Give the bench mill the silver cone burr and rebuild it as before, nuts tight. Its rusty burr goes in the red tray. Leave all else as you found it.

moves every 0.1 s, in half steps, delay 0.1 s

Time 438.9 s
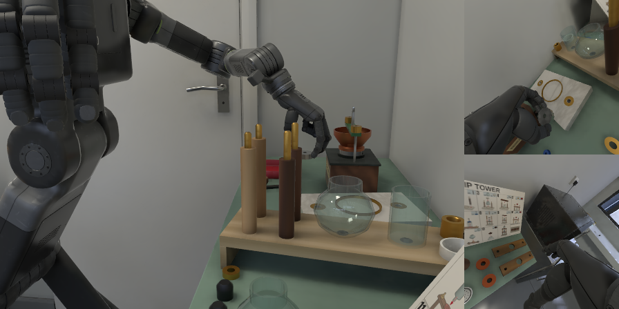C515 R472509320500600501537501407096t515488623i521606624m504606625r487607622l472604602e391483320 L544556473500600501409499542031t515475624i524429625m507430625r490458556l478458551e491509556

L576426568e502446528
L579426569
L577426570
L577426570
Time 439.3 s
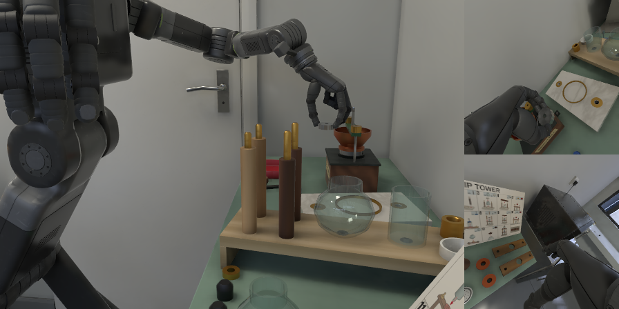C515 R472509320500600501537501407096t515488623i521606624m504606625r487607622l472604602e391483320 L558543485499600501409499542031t515475624i524429625m507430625r490458556l478458551e491499560

L576426568
L576436566
L569462560
L552490548
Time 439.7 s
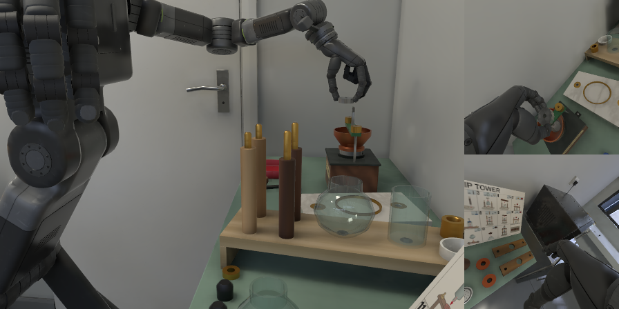C515 R472509320500600501537501407096t515488623i521606624m504606625r487607622l472604602e391483320 L573531498499600500409499542031t515475624i524429625m507430625r490458556l478458551e493494560

L528514527
L510522511
L499518503
L499510503
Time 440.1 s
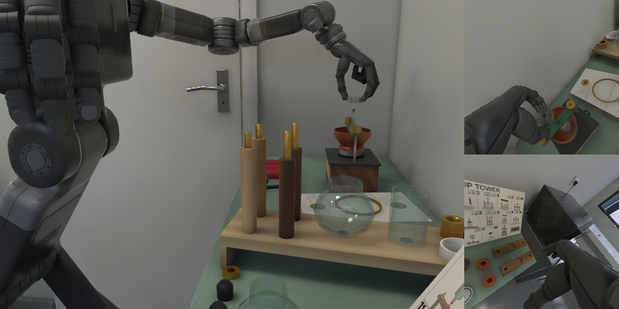C515 R472509320500600501537501407096t515488623i521606624m504606625r487607622l472604602e391483320 L576534501499600500409499542031t515475624i524429625m507430625r490458556l478458551e493495559

hold
hold
L498500501
hold
hold
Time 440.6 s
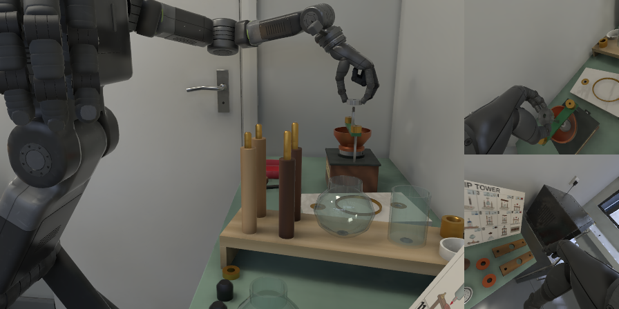C515 R472509320500600501537501407096t515488623i521606624m504606625r487607622l472604602e391483320 L576535501499600500409499542031t515475624i524429625m507430625r490458556l478458551e493495559

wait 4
L498498501
hold
hold
L499500503499500498500
L500502504t503483496i498510498m499508497r499499499
L500504504501500497500
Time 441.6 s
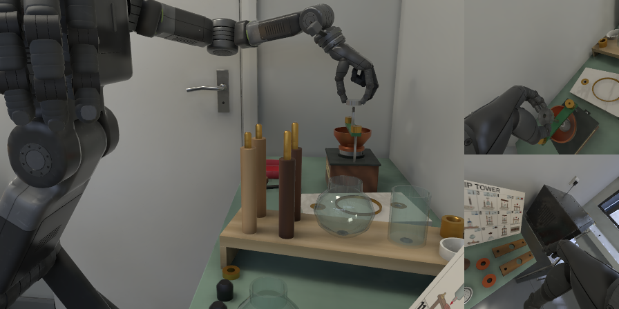C515 R472509320500600501537501407096t515488623i521606624m504606625r487607622l472604602e391483320 L576535501500600500409500542031t516475624i524429625m507430625r490458556l478458551e493495560

L499504503501498497500
L498506501499488498500
L497506499499476498500
L497506499499468498500
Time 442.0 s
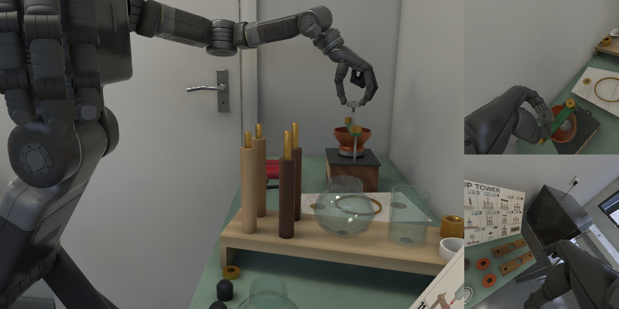C515 R472509320500600501537501407096t515488623i521606624m504606625r487607622l472604602e391483320 L576536501501600500406501535031t517475624i523429625m506431625r490457556l478458551e492496560

L499504498500468500500e505498496
L501504502500478500500
L501500502
Lt500483495m500507498
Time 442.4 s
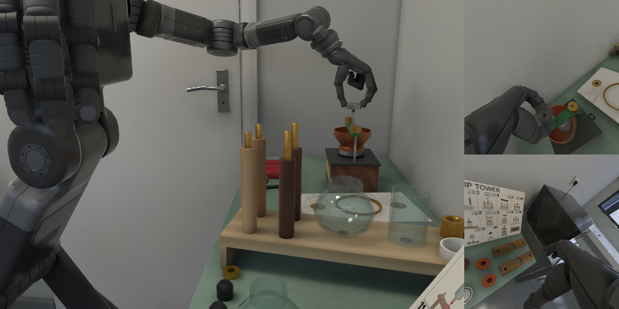C515 R472509320500600501537501407096t515488623i521606624m504606625r487607622l472604602e391483320 L576537501502600501402502521031t517475624i523429625m506431625r490457556l478458551e493496559

hold
hold
L498502501500488500500
L498508501500476500500
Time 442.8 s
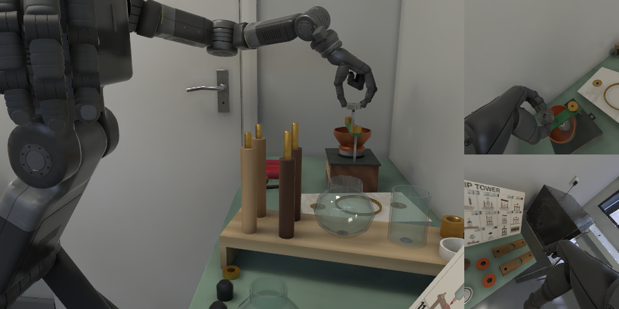C515 R472509320500600501537501407096t515488623i521606624m504606625r487607622l472604602e391483320 L576537501502600501402502519031t516475624i523429625m506431625r490457556l478458551e493496559

L497510499500468500500
L498510501500466500500
L500508500500466500500
L500508500500468500500
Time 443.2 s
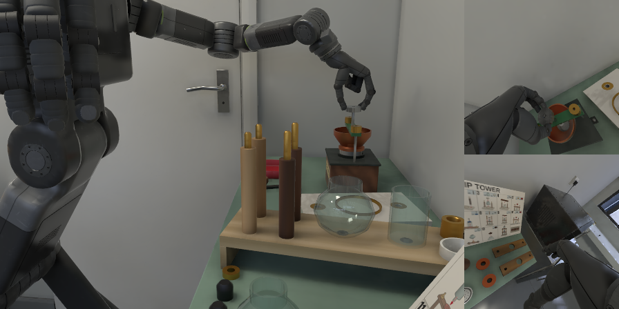C515 R472509320500600501537501407096t515488623i521606624m504606625r487607622l472604602e391483320 L576540501501600501400502498031t516475624i523429625m506431625r490457556l478458551e495498557

L501504502500478500500
hold
L499498503
hold
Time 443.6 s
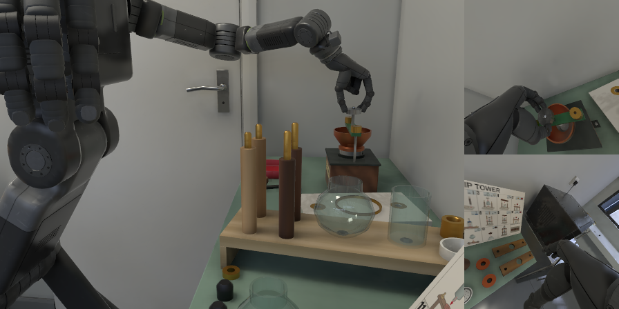C515 R472509320500600501537501407096t515488623i521606624m504606625r487607622l472604602e391483320 L576540501501600501401501488031t516475624i523429625m506431625r490457556l478458551e496499555

L498498501500500500500t500483496
hold
L501504502
L501516502
L499530503
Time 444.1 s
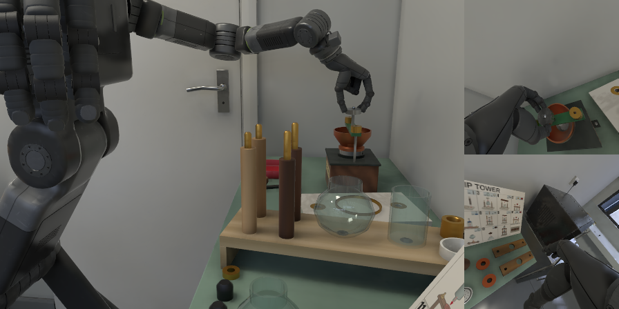C515 R472509320500600501537501407096t515488623i521606624m504606625r487607622l472604602e391483320 L576542501501600501401501488031t515475624i523429625m506431625r490457556l478458551e496499555

L498540501
L498538501
L500528500
L499516503
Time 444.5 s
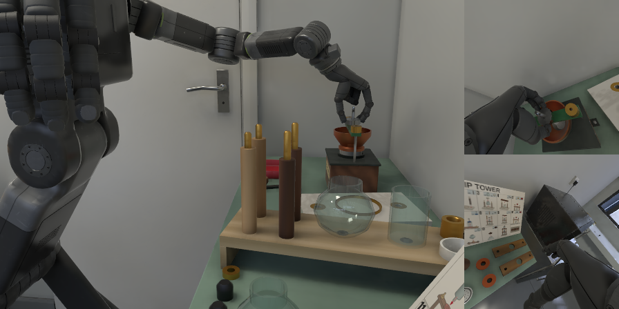C515 R472509320500600501537501407096t515488623i521606624m504606625r487607622l472604602e391483320 L576549501501600501401501488031t515476624i523429625m506431625r490457556l478458551e495502555

hold
hold
hold
Lt501487497i499507499m500505499
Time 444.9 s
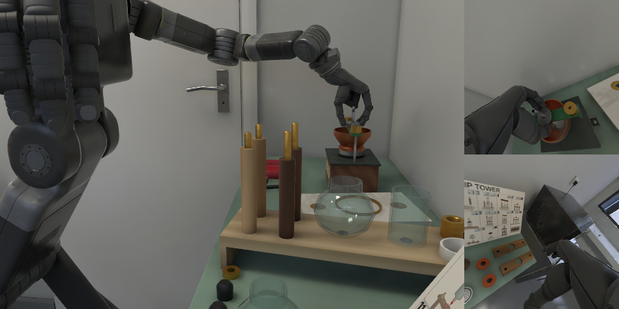C515 R472509320500600501537501407096t515488623i521606624m504606625r487607622l472604602e391483320 L576549501501600501401501488031t515475624i523429625m506431625r490457556l478458551e495502555

L500496500t500496499i500502499m500502499
Lt500501500i500499500m500499500
Lt500501500i500499500
Lt500502500i500498500m500498500
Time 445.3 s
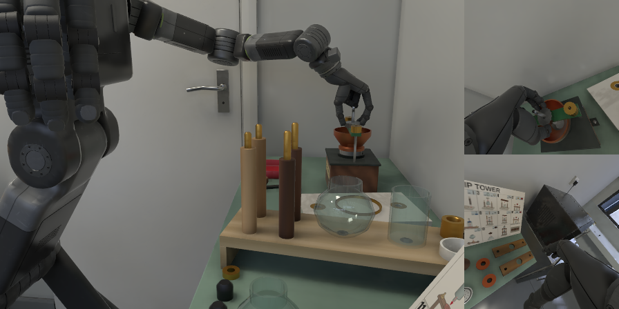C515 R472509320500600501537501407096t515488623i521606624m504606625r487607622l472604602e391483320 L576549501501600501401501488034t514477624i523428625m506429625r490457556l478458551e495502555

Lt500502500i500498500m500498500
Lt500506500i500495500m500494500r500501501l500501501
Lr500501502l500500503
L499498503r500500505l501502505
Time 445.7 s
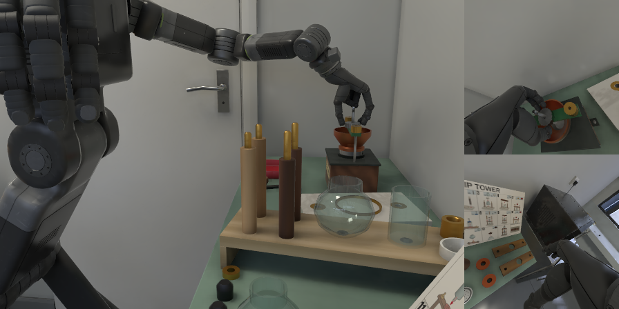C515 R472509320500600501537501407096t515488623i521606624m504606625r487607622l472604602e391483320 L576549501501600501401501488043t514482624i523424625m506424625r490458557l478459552e495502555

L499496503r500501504l501501503
Lt501501500r500501507l501502505
L500490500
L500482500r500501505
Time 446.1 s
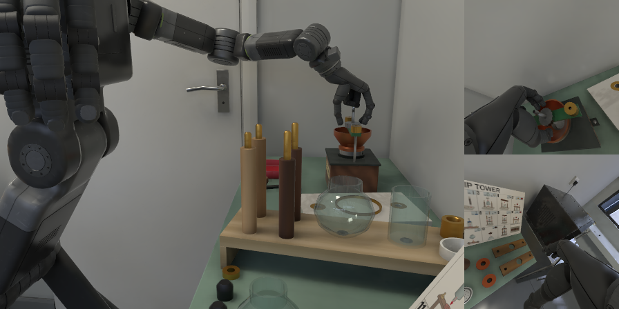C515 R472509320500600501537501407096t515488623i521606624m504606625r487607622l472604602e391483320 L576548501501600501401501488046t515484624i523423625m506423625r490459564l478461558e495502555

L500464500r500500502l500500502e503480505
L499440503
L495420503t500495500i500505500m500504500
L479414499500502500500m500505500
